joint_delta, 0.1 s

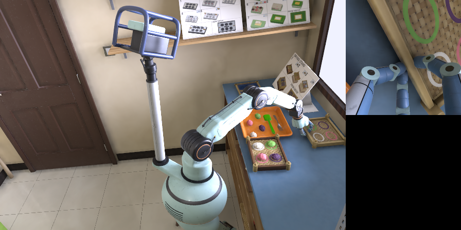R joints 19 61 60 -15 32 95, 679 -281 26, 30 -27 -91, -25 -95 20, 9, tips 0 -4 145, 21 13 146, -8 2 146. Torso joints 296. Base. Camera -710 -619 1181, 55 60 -58, 66 -74 -14

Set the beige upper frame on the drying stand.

R498459528499509501491t500515491i476486487m524489483 B500500500
